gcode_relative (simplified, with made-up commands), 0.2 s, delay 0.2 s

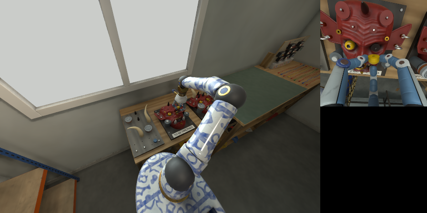R 446 -311 983, 2 -2 -100, -42 -91 1, 26, tips 0 -21 147, 19 12 147, -17 10 145. Base. Camera 10 111 1613, 60 -34 -72, -49 -87 0

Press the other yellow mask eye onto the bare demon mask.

G91 G1 X13.6 Y41.2 Z7.9 A-2.3 B5.7 C4.2 S10.9
